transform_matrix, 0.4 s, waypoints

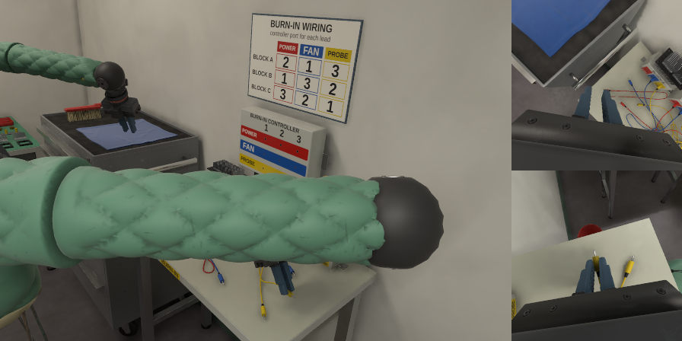R 647 -322 854, -3 -57 -82, -100 4 1, 11. L 589 406 1089, 34 24 -91, 57 -82 0, 20. Base. Camera 69 -782 1476, 64 66 -39, 74 -67 6
right matrix: -0.032 -0.999 -0.031 0.647 -0.823 0.044 -0.567 -0.322 0.568 0.007 -0.823 0.854; gripper: 0.011
left matrix: 0.744 0.573 0.344 0.589 0.520 -0.820 0.241 0.406 0.420 0.000 -0.908 1.089; gripper: 0.020
base: 0.000 0.000 0.000

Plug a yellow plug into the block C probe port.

right matrix: 0.325 -0.920 0.217 0.684 -0.759 -0.391 -0.520 -0.310 0.564 0.004 -0.826 0.860; gripper: 0.000
left matrix: 0.744 0.573 0.344 0.588 0.519 -0.820 0.241 0.406 0.420 -0.001 -0.907 1.089
